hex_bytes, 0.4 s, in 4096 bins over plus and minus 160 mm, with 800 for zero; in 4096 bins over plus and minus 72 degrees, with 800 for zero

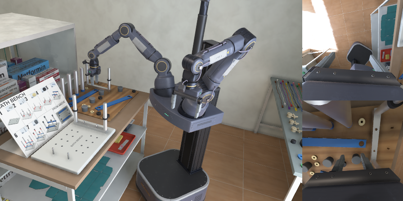R -366 793 1698, 0 100 0, 35 0 94, 50. L 199 552 957, 0 100 0, -83 0 56, 110. Base. Camera 1618, 4 47 88, 100 -8 0

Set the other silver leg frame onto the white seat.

9F3B108258008008008AE7FE8047FF800800800000800800800
